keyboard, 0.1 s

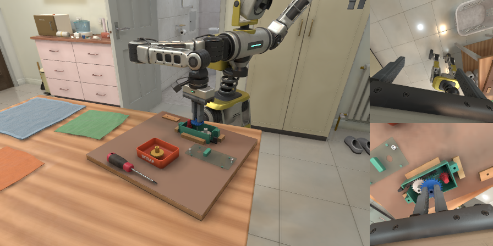R 45 379 749, 0 100 0, -67 1 74, 13. L 703 25 1059, 0 100 0, -76 0 -65, 110. Base. Camera 1400, 0 47 88, 100 0 0

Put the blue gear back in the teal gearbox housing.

R> f7 x4
